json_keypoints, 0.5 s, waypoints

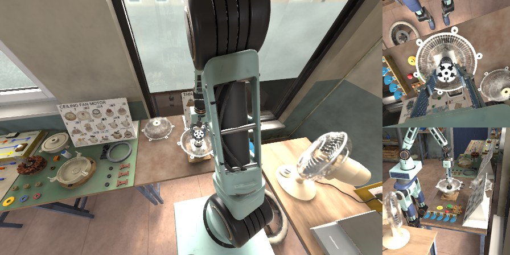R 438 -4 212, 0 0 -100, 3 100 0, 55. Base. Camera -3 121 789, 65 -12 -75, -18 -98 0
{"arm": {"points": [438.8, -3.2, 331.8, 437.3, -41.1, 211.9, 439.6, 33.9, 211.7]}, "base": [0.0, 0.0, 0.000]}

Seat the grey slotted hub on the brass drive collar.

{"arm": {"points": [438.6, -3.5, 302.3, 437.3, -36.9, 182.4, 439.3, 29.1, 182.2]}, "base": [-0.2, 0.2, 0.000]}
